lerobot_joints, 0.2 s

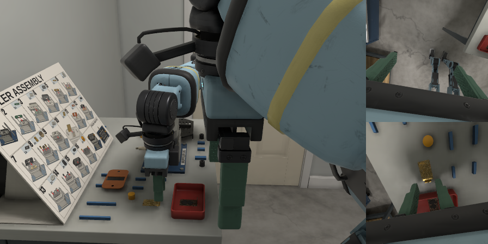R joints 110 16 -91 88 85 -88 74, 512 -34 38, 1 0 -100, -4 -100 0, 32. L joints 130 57 -71 113 -69 115 -118, 411 287 282, 0 0 -100, 0 -100 0, 110. Torso joints 417. Base. Camera 452 575 471, 1 -92 -39, -100 -1 0
{"right_j1.pos": 110.4, "right_j2.pos": 16.3, "right_j3.pos": -90.6, "right_j4.pos": 88.3, "right_j5.pos": 84.6, "right_j6.pos": -87.6, "right_j7.pos": 74.2, "right_grip.pos": 29, "left_j1.pos": 130.1, "left_j2.pos": 56.9, "left_j3.pos": -71.0, "left_j4.pos": 112.7, "left_j5.pos": -69.0, "left_j6.pos": 114.9, "left_j7.pos": -118.1, "left_grip.pos": 100, "t1.pos": 417.1, "forward.pos": 0.0, "left.pos": 0.0, "turn_left.pos": 0.0}

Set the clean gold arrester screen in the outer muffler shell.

{"right_j1.pos": 109.1, "right_j2.pos": 16.4, "right_j3.pos": -91.1, "right_j4.pos": 87.8, "right_j5.pos": 83.5, "right_j6.pos": -86.6, "right_j7.pos": 73.8, "right_grip.pos": 20, "left_j1.pos": 130.1, "left_j2.pos": 56.9, "left_j3.pos": -71.0, "left_j4.pos": 112.7, "left_j5.pos": -69.0, "left_j6.pos": 114.9, "left_j7.pos": -118.1, "left_grip.pos": 100, "t1.pos": 417.0, "forward.pos": -0.1, "left.pos": 0.1, "turn_left.pos": 0.0}
